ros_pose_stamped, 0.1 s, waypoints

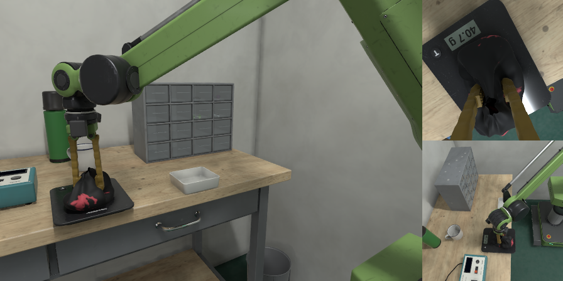R 555 -617 952, -1 0 -100, -95 31 1, 30. Camera 617 51 1211, -51 -83 -23, -85 53 1
pose: {position: {x: 0.5546, y: -0.6168, z: 0.9521}, orientation: {x: 0.587, y: -0.809, z: -0.001, w: 0.005}}
gripper: {position: 0.0304}

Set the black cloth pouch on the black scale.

pose: {position: {x: 0.5546, y: -0.6169, z: 0.9519}, orientation: {x: 0.588, y: -0.809, z: -0.002, w: 0.005}}
gripper: {position: 0.0405}
